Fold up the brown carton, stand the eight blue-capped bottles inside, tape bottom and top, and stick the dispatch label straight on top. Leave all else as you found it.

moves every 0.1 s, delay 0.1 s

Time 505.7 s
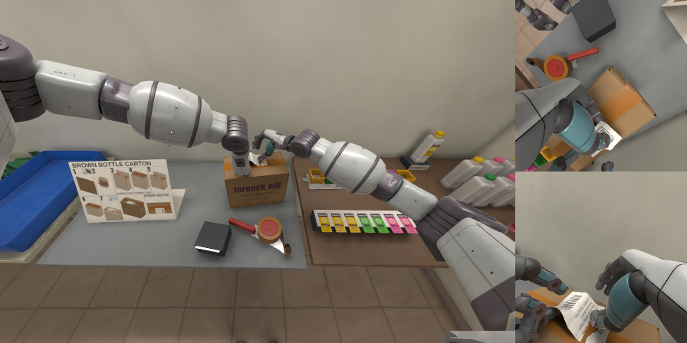C546 R500627405447584513472468591041t521527653i534588654m509588654e622598298 L484625389510553584493416553008t521462653i523422655m509446593e390521323 E500546

L500499501
hold
Rt492485501 L501499501
L501499501
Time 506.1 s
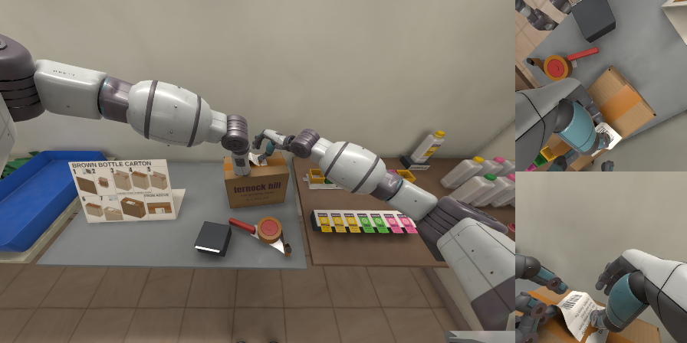C546 R500627405447584513472468591041t521527653i534588654m509588654e622598298 L484625389510553584493416553007t521462653i523423655m509446593e389520323 E500546

Li500500499
L500498501i500499499
Rt492486500 L499498500
L498499500
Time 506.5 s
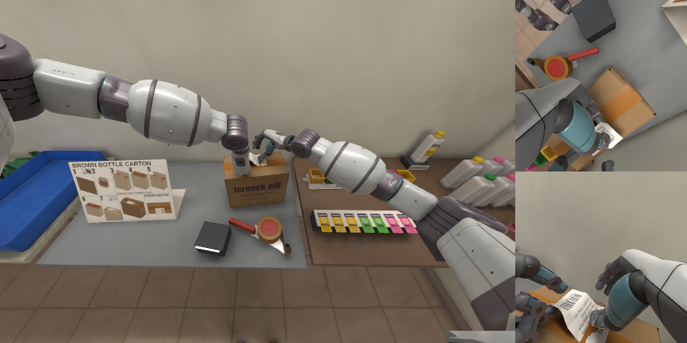C546 R500627405447584513472468591040t521528654i534588654m509588654e622598298 L484624389510553584493416553007t521462653i524423654m509446593e389520322 E500546

L497500499
L496500497i500501500
L494500495i500502500
L492500494
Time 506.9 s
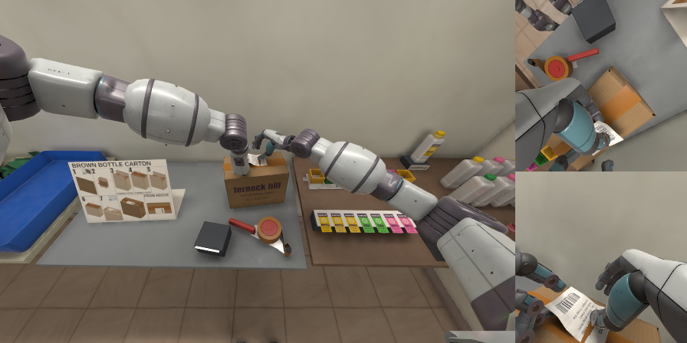C546 R500627405447584513472468591040t522528653i534588654m509588654e622598298 L483623388510552584493416553009t521462653i523419655m509445593e388520322 E500546

L490500492i500505499e493495495
L489500491i501506499
Rt488489499 L488499491i501507499
L486498490i501508498
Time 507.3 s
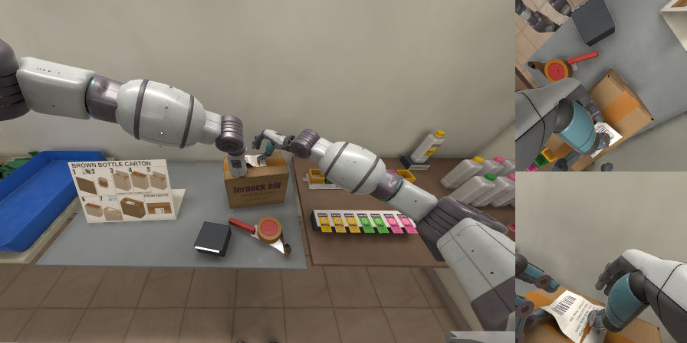C546 R500627405447584513472468591043t525524654i534588654m509588654e622598298 L481623385511552585492415553010t521462653i523417656m509445593e385519320 E500546

Rt486492499 L483493487i501508498
R501510500501500499500t486494499 L477486482i501509498
Rt486495499 L474477478
R500510500t487495500 L473472477i500499500
